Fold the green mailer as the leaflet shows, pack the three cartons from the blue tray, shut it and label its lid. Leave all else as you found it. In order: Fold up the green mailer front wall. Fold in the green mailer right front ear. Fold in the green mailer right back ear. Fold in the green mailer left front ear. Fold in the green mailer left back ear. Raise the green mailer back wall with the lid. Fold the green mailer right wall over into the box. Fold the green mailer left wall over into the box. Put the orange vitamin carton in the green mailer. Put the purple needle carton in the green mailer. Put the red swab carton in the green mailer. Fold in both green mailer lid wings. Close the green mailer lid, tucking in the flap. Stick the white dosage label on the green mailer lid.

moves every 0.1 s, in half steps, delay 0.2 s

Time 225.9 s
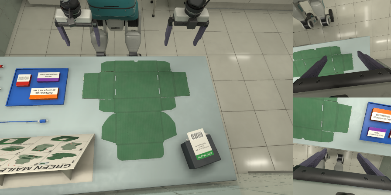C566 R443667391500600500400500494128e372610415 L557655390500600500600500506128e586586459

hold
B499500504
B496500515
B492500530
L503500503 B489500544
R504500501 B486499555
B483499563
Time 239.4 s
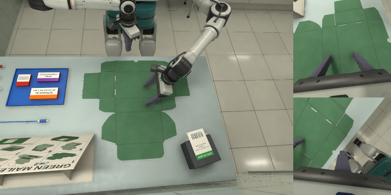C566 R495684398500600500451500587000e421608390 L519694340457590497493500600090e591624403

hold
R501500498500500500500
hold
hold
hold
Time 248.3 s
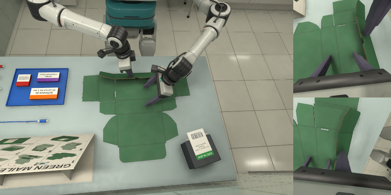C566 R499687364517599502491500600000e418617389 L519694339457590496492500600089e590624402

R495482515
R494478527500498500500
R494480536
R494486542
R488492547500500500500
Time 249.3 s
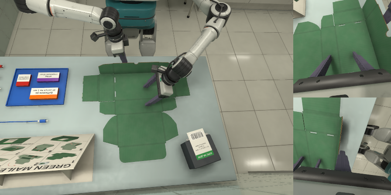C566 R487684381518598496491506599000e399614397 L519694339457590497492500600089e590624403

R433524522496502501540
R431524521496500501540
R437522515496500501525
R460518480
R486514442
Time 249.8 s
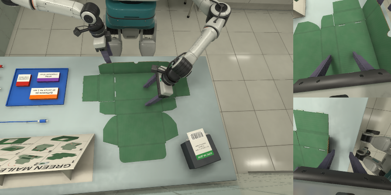C566 R468690387519598490492512599076e381618410 L519694339457590497492500600089e590624403

R508510429
R521508437e532496468
R537512444e543496461
R549514454e552498457
R557504477e553496461
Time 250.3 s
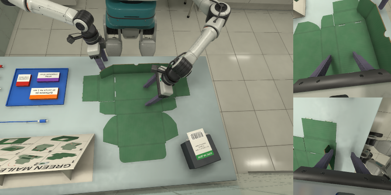C566 R468692374518598490492512599075e387618405 L519694339457590496492500600089e590624403

R558500494e545494469 L500526508
R552500507
R544500513499500498460
R536500504499500498460
R529498492500500500460
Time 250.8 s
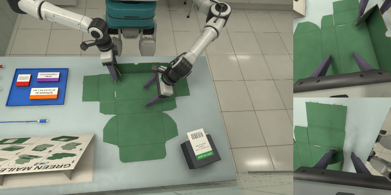C566 R481693370518598490492512599075e397617397 L519694339457590496492500600089e590624403

R517500491500500500460
R506500495500500500470
hold
R499502498501500498490
R501502498501500498490
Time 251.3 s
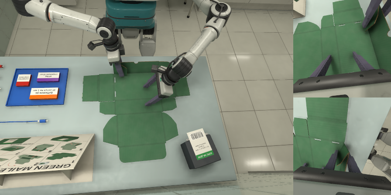C566 R487692370518598489493512599035e403617394 L519694339457590496492500600089e590624403

R501502498500500500491
hold
hold
hold
R500494500502500501540
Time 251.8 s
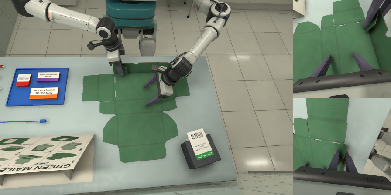C566 R487692370519598489493513599012e402617395 L519694339457590496492500600089e590624403

R499456504502500501540
R495414503500500500540
R482404491500500500540
R465418471502498501540
R444452450505490506521
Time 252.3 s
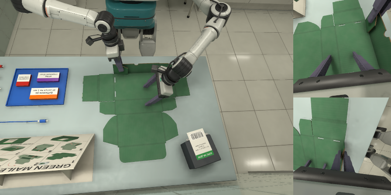C566 R486680371518598489493513599029e401611397 L519694339457590496492500600089e590624403

R427482435505482510500e487496509
R421498429507476512500e498500501
R420502426508476515500
R429516423508476515500
R441530418506476514500
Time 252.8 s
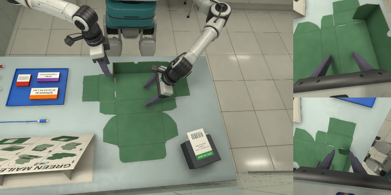C566 R469670355512599496478507597060e398610398 L519694339457590496492500600089e590624403

R456550416506474514500
R472566419506476514500
R483580430505482512500
R487582444500490508500
R493554467498496506500
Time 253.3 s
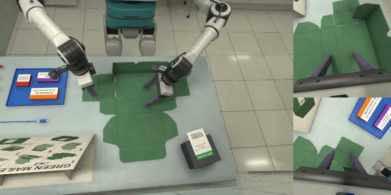C566 R456682334500600506456495590060e414617390 L519694339457590497492500600089e590624403

R500520485
hold
R501504498498500499500
hold
hold
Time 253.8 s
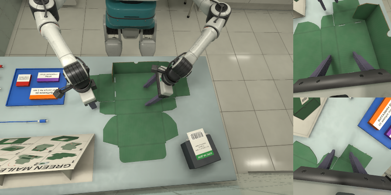C566 R454690328497600506454493588060e419621388 L519694339457590497492500600089e590624403

hold
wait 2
R502504499
hold
R501502498
hold
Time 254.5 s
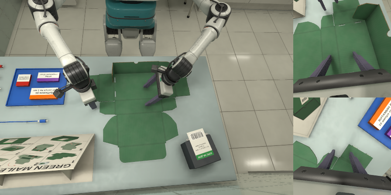C566 R455691328497600505454494588060e418621389 L519694339457590497492500600089e590624403

hold
R504516499
R508528500
R506528502
R504520499
R504512499
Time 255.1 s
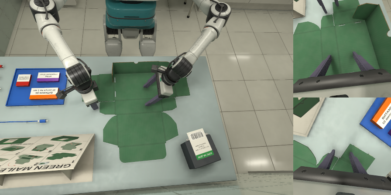C566 R456695328497600505454494588060e418623388 L519694339457590497492500600089e590624403

R509506498
R513506500
R515504500
R512498501
R510488501
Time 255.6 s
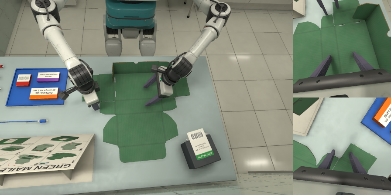C566 R457696328497600505454494589060e419623388 L519694339457590497492500600089e590624403

R510480501
R513478500
R515478500
R514482502501500498500
R506502502501510498500
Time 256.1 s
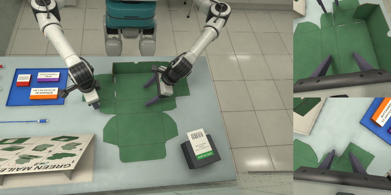C566 R458691328496600505455494589060e420621388 L519694339457590497492500600089e590624403

R495524503501522498500
R496532505501528498500
R503526505501528498500
R513514504501520498500
R520504502500512500500
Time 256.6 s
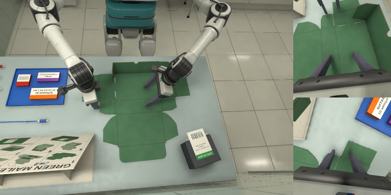C566 R458695330498600505473494596060e418623388 L519694339457590497492500600089e590624403

R518490501500508500500
R518476501501504498500
R524466503501504498500
R532462503501504498500
R543462504501504496500
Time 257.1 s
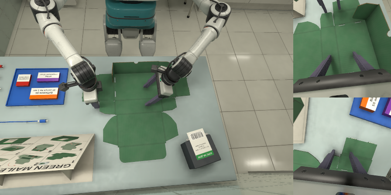C566 R460691330497600505483494598060e420621388 L519694339457590497492500600089e590624403

R553466505501504496500
R561476505502504494500
R565490507502504492500
R557500506502502492500
R551506505502500494500
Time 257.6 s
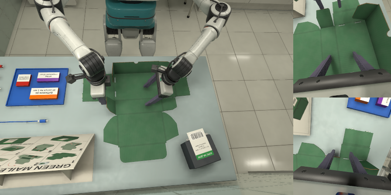C566 R473682332501600505490495599060e427617387 L519694339457590496492500600089e590624403

R548510502502500494500
R547514503502500494500
R541522502502500494500
R535528502502498494500
R527532502500498494500
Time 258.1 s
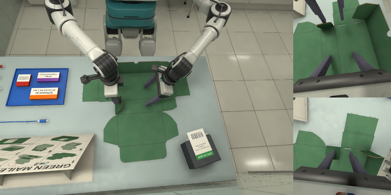C566 R486685333506600507490494599060e435620387 L519694339457590497492500600089e590624403

R519532499499500496500
R511528499501500496500
R507524498e501504502
R502514499 Le498502499
R501506498
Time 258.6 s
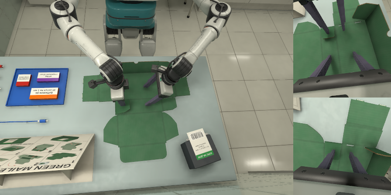C566 R491693334510599507489494599060e436623386 L519694339457590497492500600089e590624403

hold
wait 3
R499504498
hold
hold
R498502499
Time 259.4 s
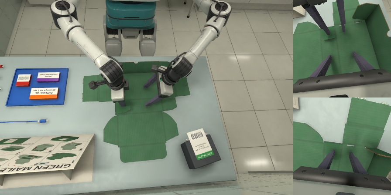C566 R491693334510599507489494599060e436623386 L519694339457590497492500600089e590623403

hold
R499500498
R492484498
R484466497
R473458494499500502500
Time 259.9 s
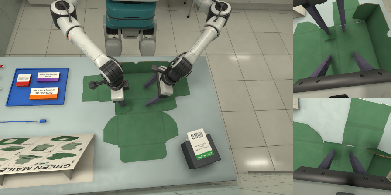C566 R490693334510599507489494599060e436622386 L519694339457590497492500600089e590623403

R462458493500500506500 L498520506501502498486
R454468495500500508500 L499482504
R451472496500500508500 L499438502
R468452509499500502500 L501400496499500498500
R495432526500500494500 L507400506498498493500
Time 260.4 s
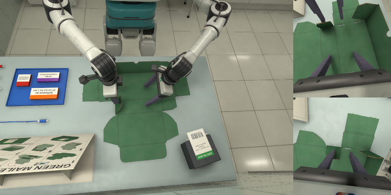C566 R480682332505600506490494599060e430616387 L519691339458591497493500600090e590620403

R528456548501502484500 L517422534497498491500
R557488569499502475500 L529448563497498491500
R569504579498500472500 L536478582497498489500
R567512576500500471500 L537498592497498489500e562470552
R551542553501502469500 L539506595497498489500
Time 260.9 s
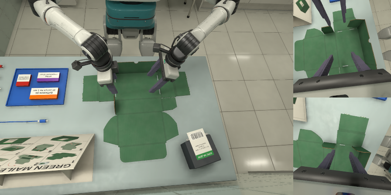C566 R486672344518598505490497599060e415614390 L524670349465593493491504600075e600608411

R533574531500502471500 L539506595499498489500
R517594513500500479500 L539506595499498489500
R506594502500500487500 L538506597499498489500
R502564501 L540508597499498489500
R500532500501500498500 L539514593499498489500e536498554
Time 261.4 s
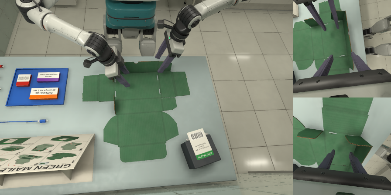C566 R496689355541591504490500600060e405628393 L534671375475596489489509599075e615604427

R500518500 L533536581499498489500
R498524499 L524564561500498492500
R498526499 L514586531501498496500
L505592510
L502560501
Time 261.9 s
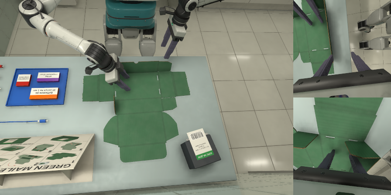C566 R496694355543590504490500600060e404630393 L543681396483598486488512599075e622609436

L501520498
hold
hold
hold
hold
L502500494
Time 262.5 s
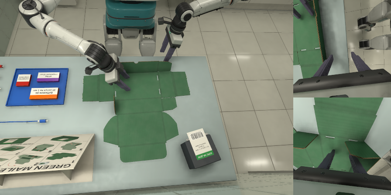C566 R496694355543590504490500600060e404630393 L543691397484598486488512599075e622612435

hold
hold
L499502498
hold
L502502492
L510506465
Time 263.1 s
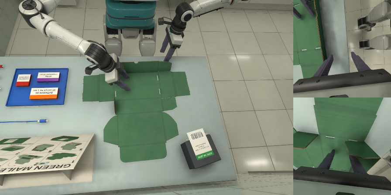C566 R496694355543590504490500600060e404630393 L543691397484598486488512599075e622612434

L514510439e490496485
L504508430
L493508433
L475512436
L460512446
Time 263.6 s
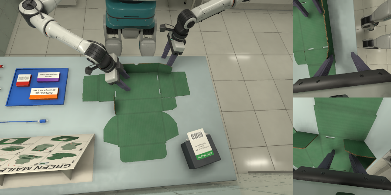C566 R496694355543590504490500600060e405630393 L544691383483598486489512599075e619611429

L449502466
L447500482
L449502497
L453500503500500500460
L463500497500500500460e471488479
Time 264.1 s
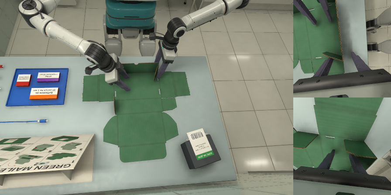C566 R496694355543590504490500600060e404630393 L531693376484598486488512599075e608610416

L475500486500500500460
L487500488
hold
L501502498500500500461
L501502498500500500474
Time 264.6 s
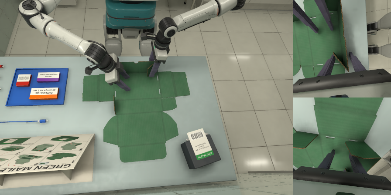C566 R496694355543590504490500600060e404630393 L525692374484598486488512599038e602608413

hold
hold
hold
hold
hold
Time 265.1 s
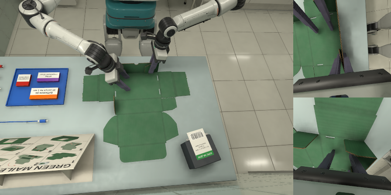C566 R496694355543590504490500600060e404630393 L525692374484598486488512599012e602608413

L501494498500500500540
L502456501500500500540
L503416503502500501540
L519404493502500501540
L540418478502502501525
L565452463506510495500
L584484450509518490500e514502510
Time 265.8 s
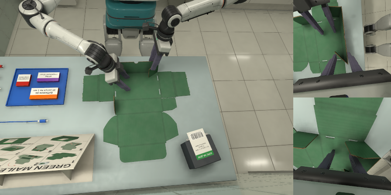C566 R496694355543590504490500600060e404630393 L528675374484598486488512599060e606602418

L592498444510522488500e506506502
L592504442510524488500e498510493
L585516438510524488500
L575530430510524486500
L559550426508526486500
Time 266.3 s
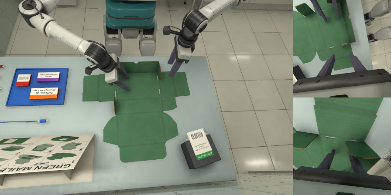C566 R496694355543590504490500600060e404630393 L551670360490599497507504600060e607605417

L543566425508524486500
L532580434505518489500
L522582446502510494500
L512554466499504496500
L502520486499502498500
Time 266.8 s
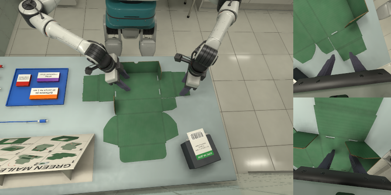C566 R496694355543590504490500600060e404630393 L565686342500600506527494596060e594615405

hold
hold
hold
hold
L501504498
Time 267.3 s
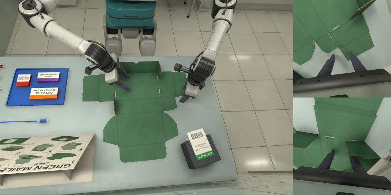C566 R496694355543590504490500600060e404630393 L566690339502600506528494596060e592616404

L501506498
hold
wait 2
L495516494
L492530493
L493528496
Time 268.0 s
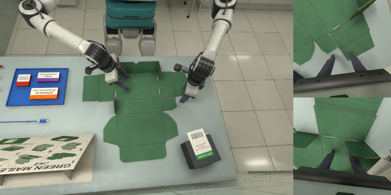C566 R496694355543590504490500600060e404630393 L565691339502600506528494596060e592617404

L495518496
L495512496
L492506498
L490506497
L488504499
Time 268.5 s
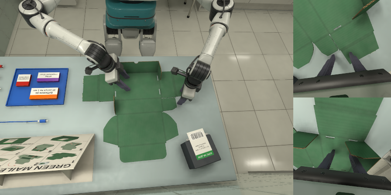C566 R496694355543590504490500600060e404630393 L564696339502600506528494596059e591619403

L490496499
L492488498
L492482498
L490480499
L488478499
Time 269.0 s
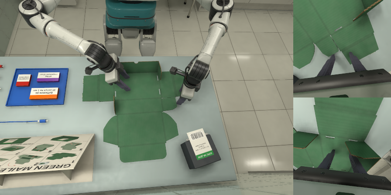C566 R496694355543590504490500600060e404630393 L563694339502600506527494596060e590618403

L488482499
L498502501501490502500
L505524506501478502500
L505532506500472500500
L497526503500472500500e502500501
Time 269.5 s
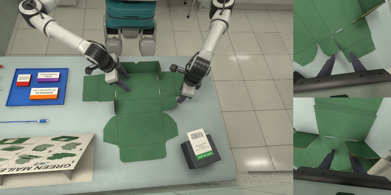C566 R496694355543590504490500600060e404630393 L562691339501600506521494598060e591617403

L485514500499478502500e495496496
L480504496500486500500e491502495
L484492497500492500500e493496496
L484478497501496502500
L478466498501496502500
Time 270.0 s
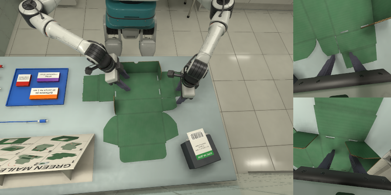C566 R496694355543590504491500600060e404630393 L560695340501600506500494600060e590617403

L472462496499496502500
L459462496499496502500
L451466496501496502500
L439476495502496507500
L435492495502496509500
